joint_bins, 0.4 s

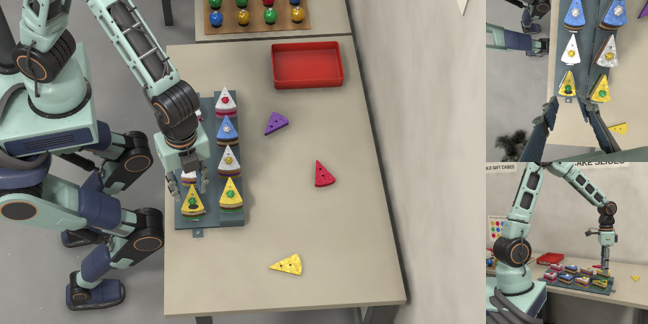R joints 34 16 -22 115 8 50 19, 285 -334 117, 0 -1 -100, 98 20 0, 42. Torso joints 223. Base. Camera 248 -1153 1365, 11 56 -82, 98 -21 -2

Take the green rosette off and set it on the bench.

129 140 132 138 135 107 124 60 128 128 128 128
